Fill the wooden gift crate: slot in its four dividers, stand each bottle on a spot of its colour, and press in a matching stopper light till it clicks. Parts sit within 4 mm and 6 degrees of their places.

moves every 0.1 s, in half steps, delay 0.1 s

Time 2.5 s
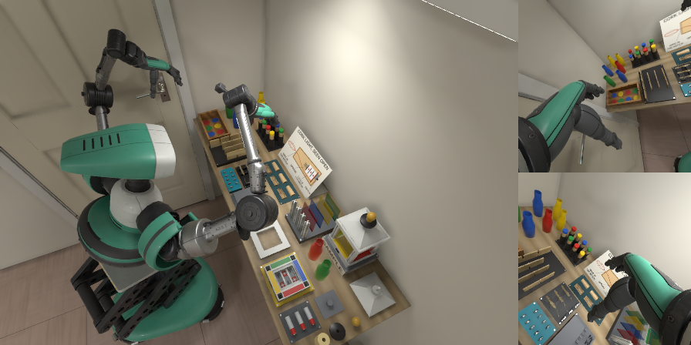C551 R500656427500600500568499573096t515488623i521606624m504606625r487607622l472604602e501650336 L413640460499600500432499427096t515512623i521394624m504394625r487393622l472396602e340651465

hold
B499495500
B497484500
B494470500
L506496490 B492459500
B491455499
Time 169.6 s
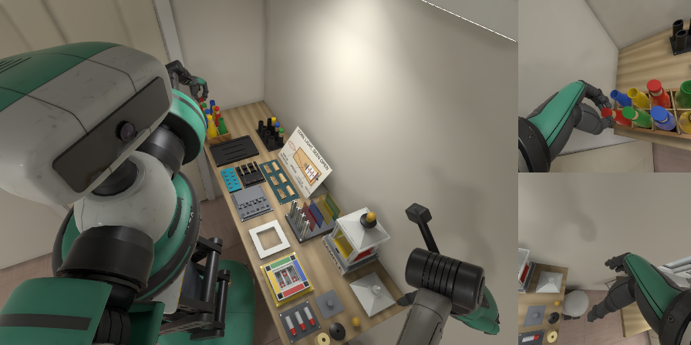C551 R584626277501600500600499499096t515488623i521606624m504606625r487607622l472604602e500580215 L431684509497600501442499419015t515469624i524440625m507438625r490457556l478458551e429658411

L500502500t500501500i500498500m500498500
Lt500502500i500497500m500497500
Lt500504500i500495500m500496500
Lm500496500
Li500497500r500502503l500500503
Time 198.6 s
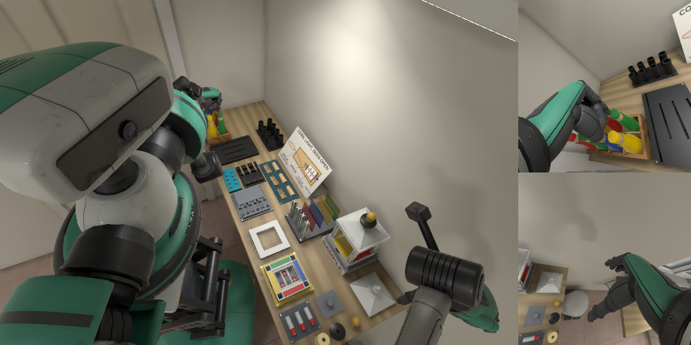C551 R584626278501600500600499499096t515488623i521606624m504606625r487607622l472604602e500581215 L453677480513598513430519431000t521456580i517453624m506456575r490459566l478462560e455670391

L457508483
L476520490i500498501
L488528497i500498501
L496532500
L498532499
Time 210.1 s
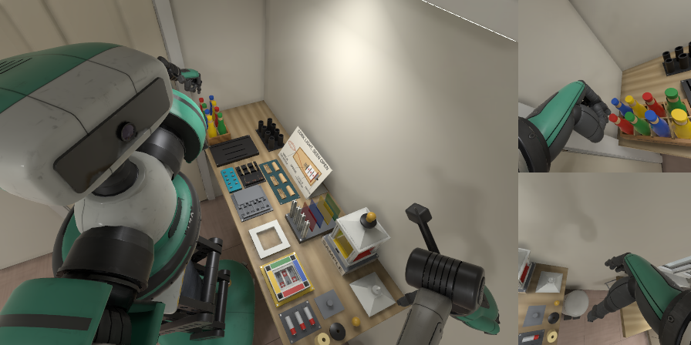C551 R584626277501600500600499499096t515488623i521606624m504606625r487607622l472604602e500581215 L427668499512598515438520424000t521456580i517452624m506456575r490459566l478462560e441661410

L465482460498492499500
L480490479498496499500
hold
L500500500
hold
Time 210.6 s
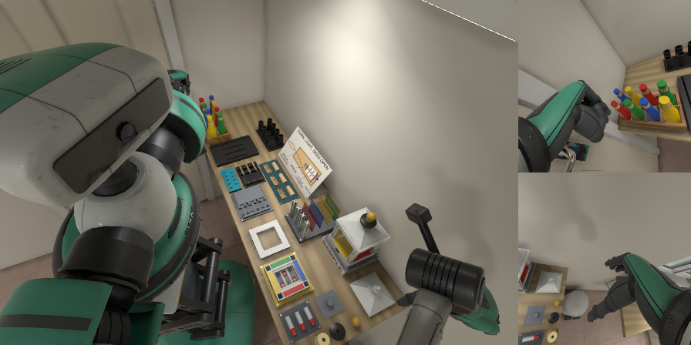C551 R584626277501600500600499499096t515488623i521606624m504606625r487607622l472604602e500581215 L421665492512598516443520421000t521456580i517452624m506456575r490459566l478462560e440663408

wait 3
Lt500499502i500497501
Lt499501516i499484504m500499511
Lt497518537i501463504m499489531
Lt495546541i504456501m499461547l500499500
Lt496551528i505463498m501441539l501499500
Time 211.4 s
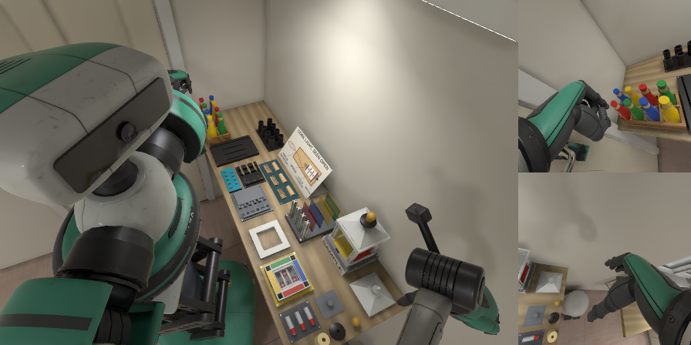C551 R584626277501600500600499499096t515488623i521606624m504606625r487607622l472604602e500581215 L421665492512598516443520421006t519462606i517429629m505453596r490459566l478462560e440663408

Li505477497m501448520
Lt499519498i504487497m501472503
Lt499508498i503491497m500490499
Li501493498
hold
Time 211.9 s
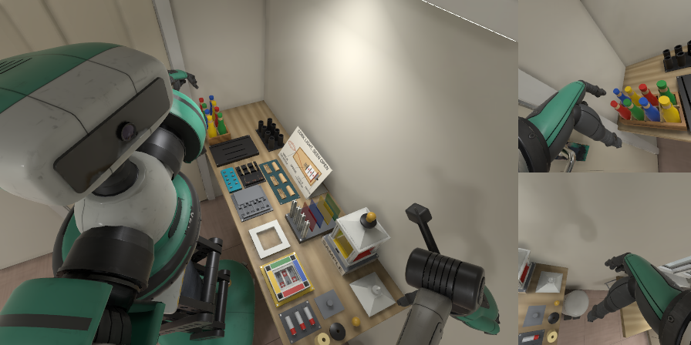C551 R584626277501600500600499499096t515488623i521606624m504606625r487607622l472604602e500581215 L421665492512598516443520421096t515512623i524399626m506395625r490459566l479461560e440663408

hold
hold
hold
hold
hold
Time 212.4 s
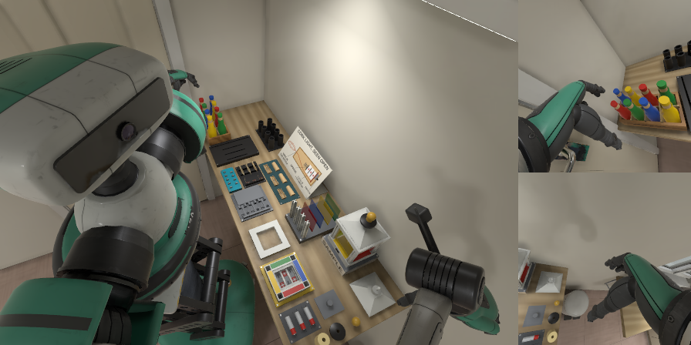C551 R584626277501600500600499499096t515488623i521606624m504606625r487607622l472604602e500581215 L421665492512598516443520421096t515512623i523394624m506394625r490459566l479461560e440663408

hold
hold
hold
hold
hold
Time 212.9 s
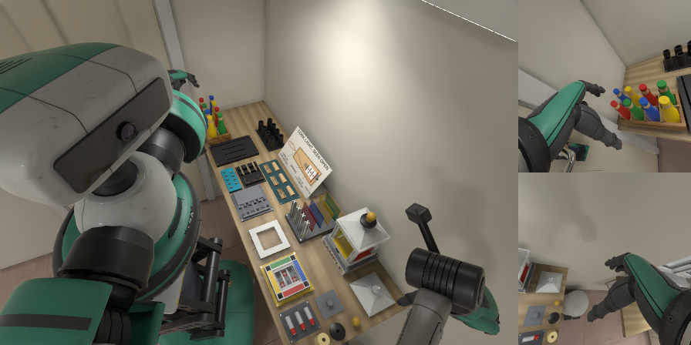C551 R584626277501600500600499499096t515488623i521606624m504606625r487607622l472604602e500581215 L421665492512598516443520421096t515512623i523394624m506394625r490459566l479461560e440663408

done
